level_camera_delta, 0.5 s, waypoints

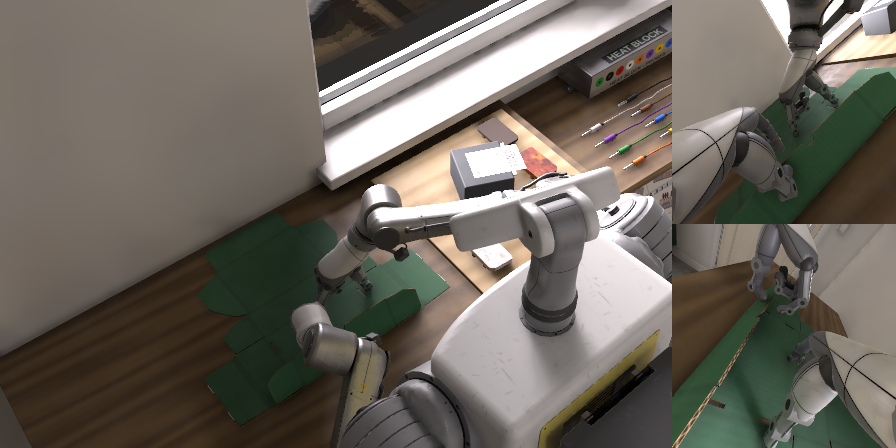R -121 1589 1177, -1 100 1, -89 -1 -45, 75, tips 9 -11 133, 16 113 134, 6 47 81, -10 43 71. L -163 1546 1050, -6 98 17, 35 18 -92, 11, tips 17 -33 121, 18 -74 124, 7 -47 80, -11 -43 72. Base. Camera 2383, -6 75 66, 100 8 0

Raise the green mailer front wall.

R506522498498497499485t503519504i505485504m500500500r500500500 L506506460499508500503t499504501i500500500m499500500r499500500 B500501500
